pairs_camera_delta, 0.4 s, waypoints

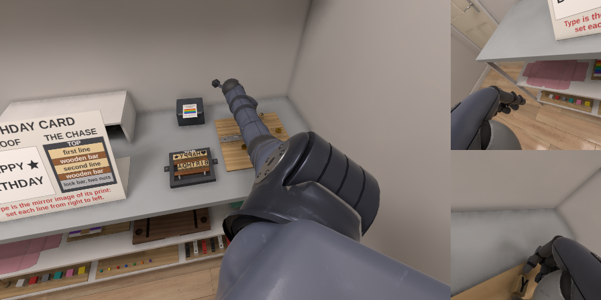R 82 -156 970, 0 66 75, 67 -55 49, 21, tips 15 22 124, 15 72 125, 6 44 74, -10 40 66, -21 39 59. L -600 368 414, 0 67 75, 87 37 -33, 96, tips 15 12 123, 21 -106 124, 4 -106 125, -13 -107 122, -28 -104 102. Base. Head -60 48. Camera 653, 0 -67 -75

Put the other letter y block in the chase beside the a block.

R: position x=+0 y=+0 z=+0 grip=-8 thumb thumb_x=+1 thumb_y=+6 thumb_z=+0 index index_x=+0 index_y=-7 index_z=+0 middle middle_x=+0 middle_y=+0 middle_z=+0 ring ring_x=+0 ring_y=+0 ring_z=-1 little little_x=+0 little_y=+0 little_z=+0 | L: position x=+0 y=+0 z=+0 | base forward=+0 left=+0 turn_left=+0.0 | head pan=+0.1 tilt=+0.0
